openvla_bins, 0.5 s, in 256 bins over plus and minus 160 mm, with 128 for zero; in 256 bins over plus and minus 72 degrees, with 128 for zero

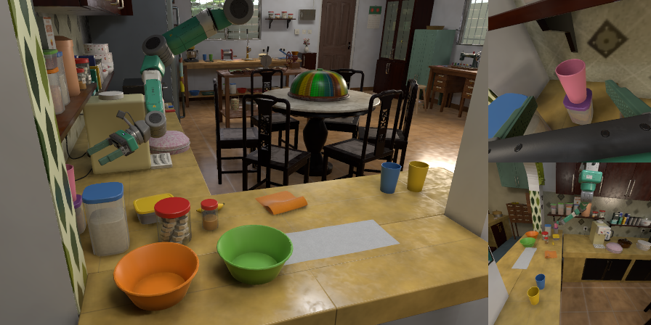R -476 -21 1149, -74 50 -44, -62 -29 73, 109. Base. Camera 1467, 0 -93 -37

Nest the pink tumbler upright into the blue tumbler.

75 154 98 128 128 128 205 128 128 128
